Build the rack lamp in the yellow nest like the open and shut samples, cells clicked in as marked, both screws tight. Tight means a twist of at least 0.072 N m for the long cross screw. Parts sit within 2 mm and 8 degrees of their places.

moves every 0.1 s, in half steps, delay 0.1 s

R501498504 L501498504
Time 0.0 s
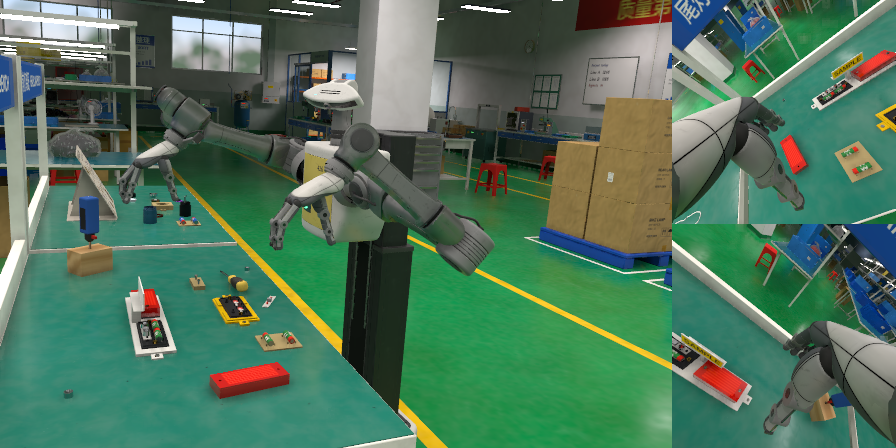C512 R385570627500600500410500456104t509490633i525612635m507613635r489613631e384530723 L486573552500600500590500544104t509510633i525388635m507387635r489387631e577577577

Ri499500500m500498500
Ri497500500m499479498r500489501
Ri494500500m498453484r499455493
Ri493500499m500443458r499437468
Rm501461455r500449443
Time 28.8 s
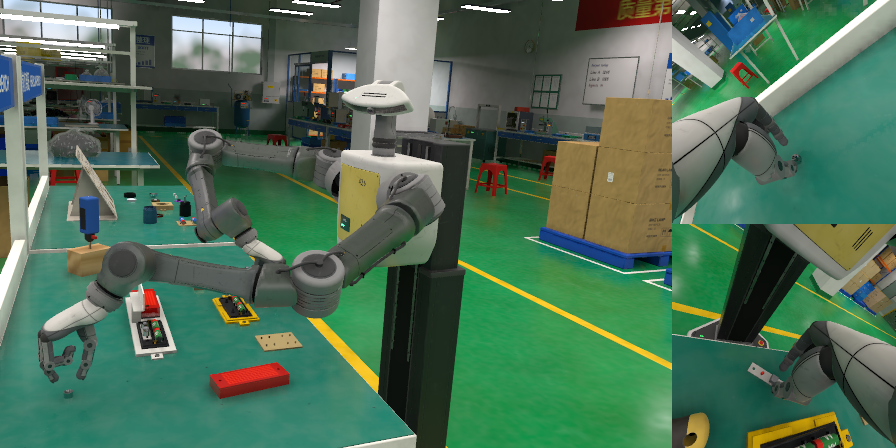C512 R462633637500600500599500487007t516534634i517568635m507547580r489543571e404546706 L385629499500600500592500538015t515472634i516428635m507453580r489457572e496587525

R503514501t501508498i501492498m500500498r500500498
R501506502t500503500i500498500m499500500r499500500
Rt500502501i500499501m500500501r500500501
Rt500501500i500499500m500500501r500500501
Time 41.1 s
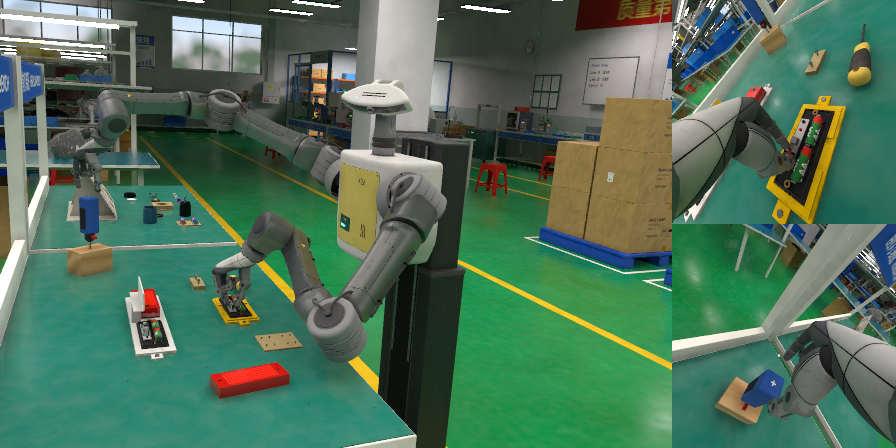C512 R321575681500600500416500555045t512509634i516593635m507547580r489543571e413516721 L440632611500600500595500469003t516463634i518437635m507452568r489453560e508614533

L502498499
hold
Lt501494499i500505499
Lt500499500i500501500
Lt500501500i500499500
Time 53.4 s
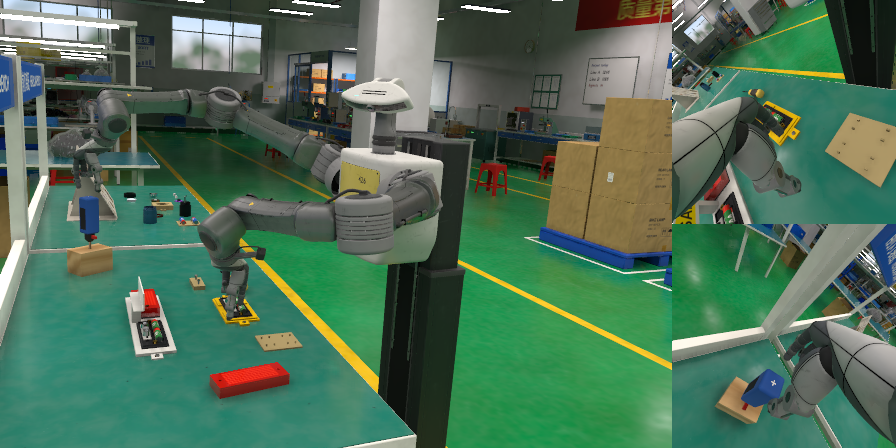C512 R322575681500600500416500555045t512509634i516593635m507547580r489543571e413514721 L450622575500600500499500400050t511494634i516404635m507453580r489457571e516553507

L538498375499464498500
L538498375500464500500e594478485
L538498375498464501500e588474491
L538498377497464499500e579476496
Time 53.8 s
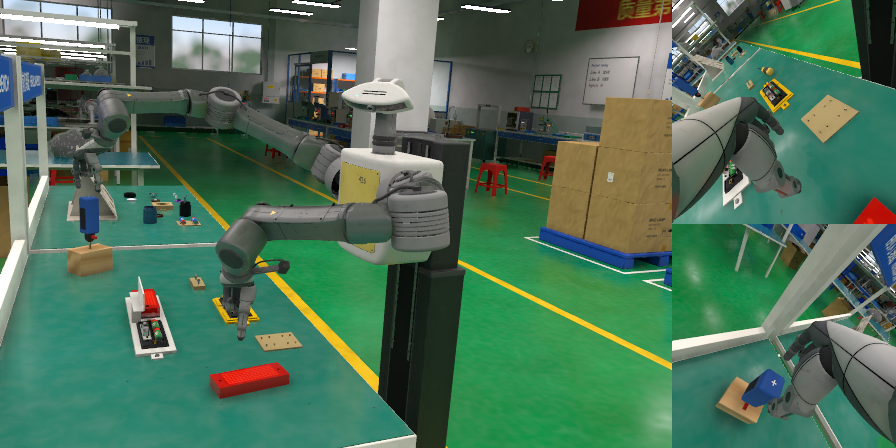C512 R322575681500600500416500555045t512509634i516593635m507547580r489543571e413514720 L457622548500600501525501403050t511495634i516404635m507453580r489457571e539548502

L535498380497464499500
L533502385500466500500
L525520418500476500500
L516536454497488499500
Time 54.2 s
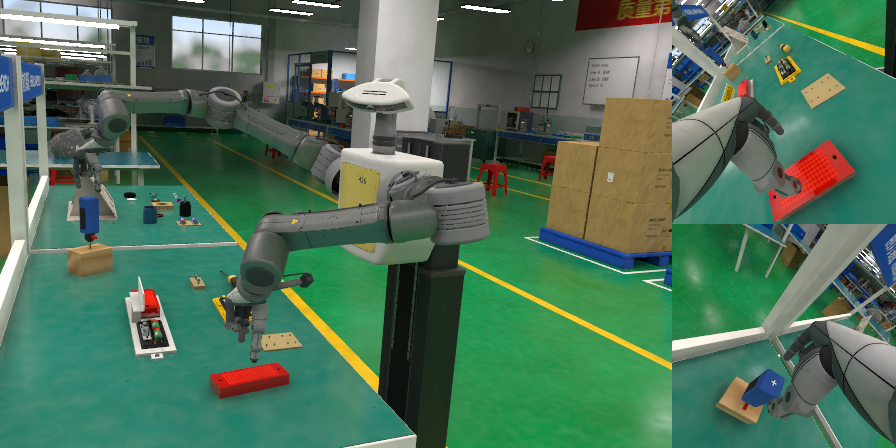C512 R322575681500600500416500555045t512509634i516593635m507547580r489543571e413514720 L464622524499600501548501412050t511495634i516404635m507453580r489457571e555544501

L506532485497496499500
hold
L501500502
hold
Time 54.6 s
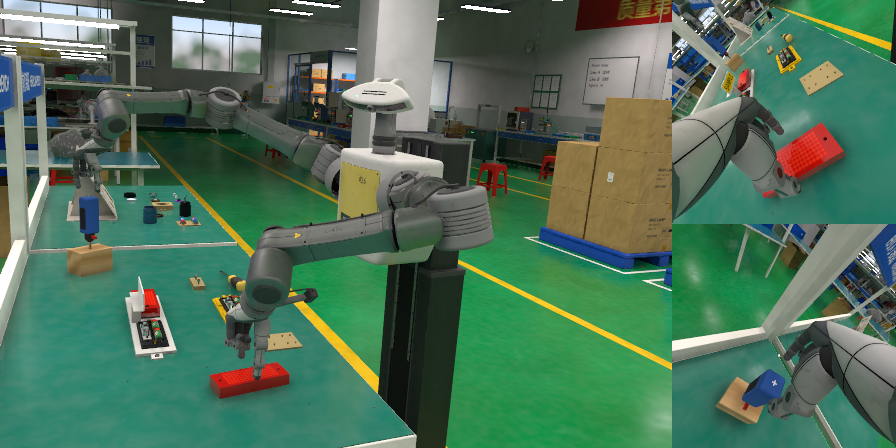C512 R321575681500600500416500555045t512509634i516593635m507547580r489543571e413514720 L465628520500600500551500414050t511495634i516403635m507453580r489457571e556546501

Li500502500
L501512502t501497500i500504500
L499528503
L501532504t501497500
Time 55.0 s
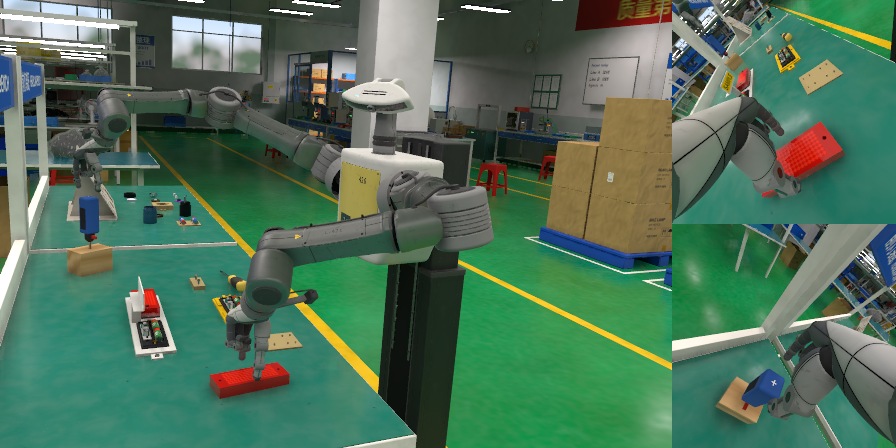C512 R322575681500600500416500555045t512509634i516593635m507547580r489543571e413514720 L465629520500600500551500414048t511493634i516406635m507453580r489457571e556546501

L503524501t500497500i500505500
L503514501t500501500i500502500
L501506502t500498500i500504500
Lt501497500i500505500
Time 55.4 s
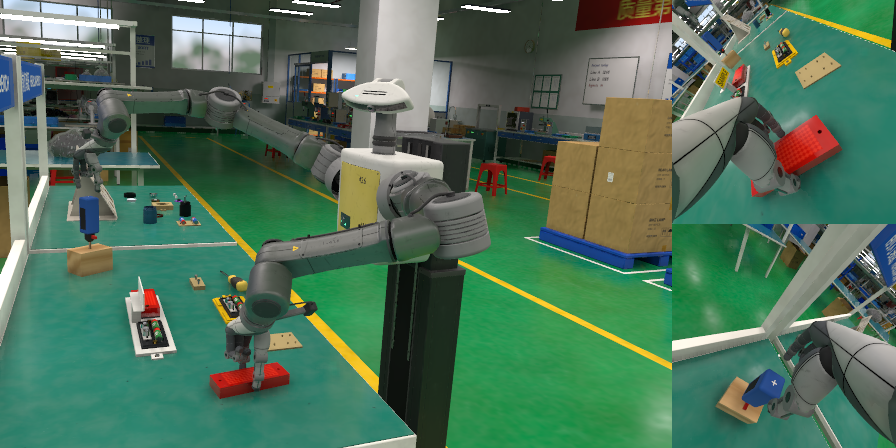C512 R322575681500600500416500555045t512509634i516593635m507547580r489543571e413514720 L465634520500600500551500414044t512492634i516410635m507453580r489457571e555549501

Li500505500
Li500505500
Lt500498500i500505500
Li500505500
Li500503500
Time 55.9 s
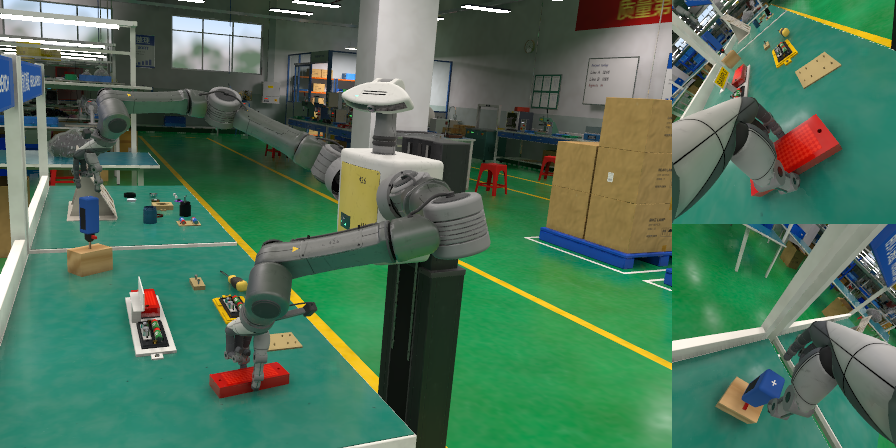C512 R322575681500600500416500555045t512509634i516593635m507547580r489543571e413514720 L465634520500600500551500414038t512489634i516417635m507453580r489457571e555550501

Lt500491500i501508499m500500497r500500498
Lt501484499i502514498r500500497
Lt501483498i502516497m500500496r500500497
L501498504t501482498i501517497m500500497r500500497
Lt501483498i501518497m500500497r500500497
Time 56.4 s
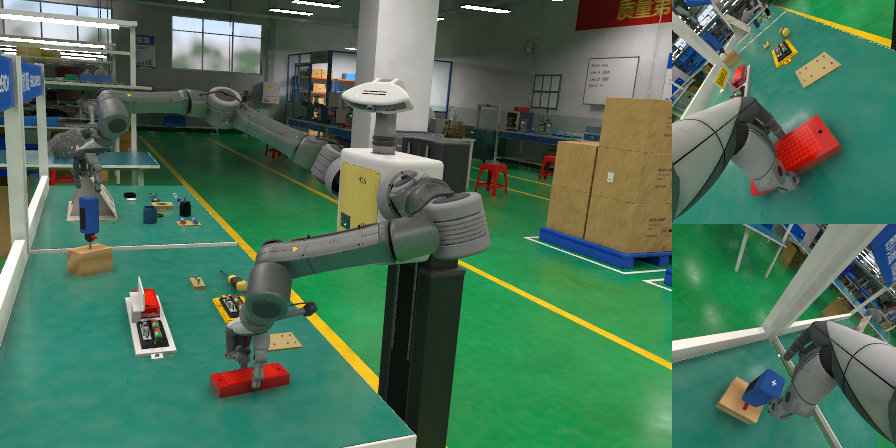C512 R322575681500600500416500555045t512509634i516593635m507547580r489543571e413514720 L465634520500600500551500414035t512487634i517418635m507453577r489457568e555549501

Lt501483498m500500497r500500497
Lt501483498m500500497r500499497
Lt501482498m500500497r500499497
L501496502t501482498m500500497r500499497
